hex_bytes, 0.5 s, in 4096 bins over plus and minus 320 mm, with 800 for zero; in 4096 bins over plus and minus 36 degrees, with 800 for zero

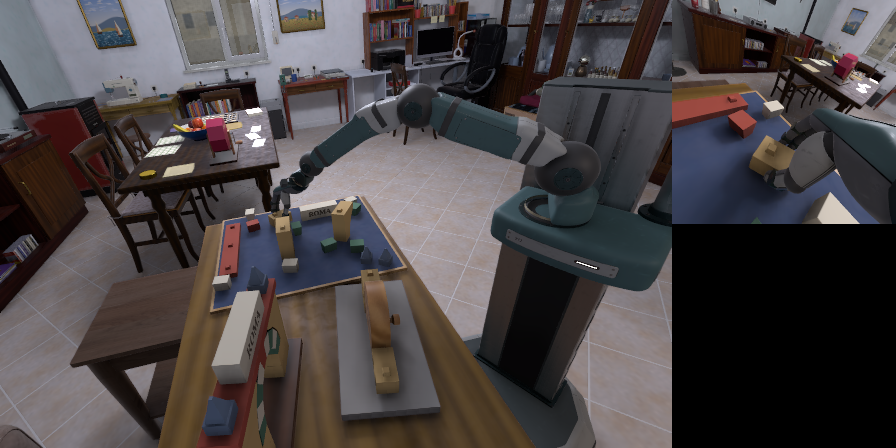R -244 547 959, -27 94 -22, -63 0 78, 35, tips 15 21 124, 21 70 125, 4 71 125. Base. Camera 589, -5 53 85, 100 9 0

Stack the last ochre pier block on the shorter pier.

88672F6628158067C8CBA800800800800800800800800800800800800
